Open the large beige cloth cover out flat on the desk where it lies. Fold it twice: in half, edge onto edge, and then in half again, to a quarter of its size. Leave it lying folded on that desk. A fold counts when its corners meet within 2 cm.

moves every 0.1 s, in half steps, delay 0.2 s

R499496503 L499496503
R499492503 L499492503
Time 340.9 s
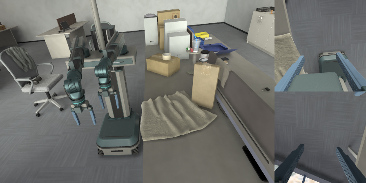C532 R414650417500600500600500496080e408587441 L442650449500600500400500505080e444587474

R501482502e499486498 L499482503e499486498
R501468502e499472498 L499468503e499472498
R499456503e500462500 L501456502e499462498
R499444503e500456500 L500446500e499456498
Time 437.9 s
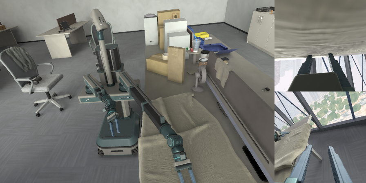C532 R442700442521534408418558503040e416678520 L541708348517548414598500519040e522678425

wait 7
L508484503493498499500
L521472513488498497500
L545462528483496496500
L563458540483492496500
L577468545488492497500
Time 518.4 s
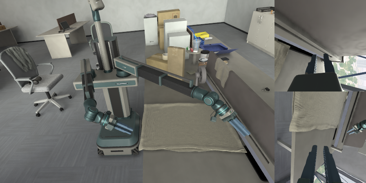C532 R473672418585552489553415508016e413639449 L621673399555554437522417448016e571639458

R506510499481488511507 L430528574516510512500
R504512500481488512500 L430528574515510513500
R504512500480488513500 L432526574515510513504
R506510499479488511500 L430526574516510512500
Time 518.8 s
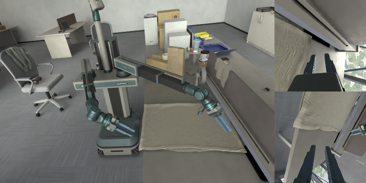C532 R475675417581557488558422525023e416639449 L606680415546566440524426437021e562639470

R507510501481488512504 L430524574516510512500
R504512500481486512500 L430522574515510513500
R504510500481486512500 L428522575515510513504
R506510499481486512500 L429520577515510513500
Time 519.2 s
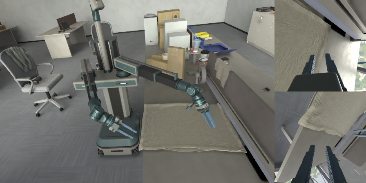C532 R477678417577562487562433541027e420639449 L591687431535576445525436428025e553639483

R506510499481486512504 L429520577515512513500
R507510501481484512500 L429518577515512513500
R507510501483484512500 L426516576513512514503
R507508501485486511500 L424514575514512516500
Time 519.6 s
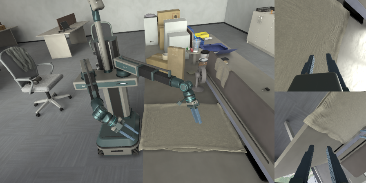C532 R478681417572567486562446557031e424639449 L575692447523584451525446419029e545639495

R507508501487486510500 L426514574514512516500
R507508501487484510500 L426512574514512518500
R508506503489484509503 L424510577514512518500
R509506505491484508500 L423508578514514518500
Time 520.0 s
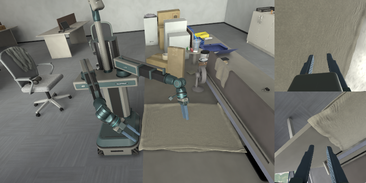C532 R480684417568572486558458569031e428639449 L559696463509590458523457413032e537639507

R509504505492484508504 L422504576512514519503
R508504503492482508500 L423502573512512519500
R507506501491482508500 L423500573512512519504
R510506502491484508500 L422498576511514519500
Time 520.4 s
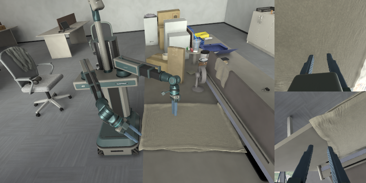C532 R482686417566575489552465578035e431639447 L544698477494594466519467407032e531639517

R511504504492484508500 L423494578511514519500
R508504503492482506500 L422492576511512519500
R508504503492482506503 L424490575511512519500
R510504502492482506500 L422488576511514519500
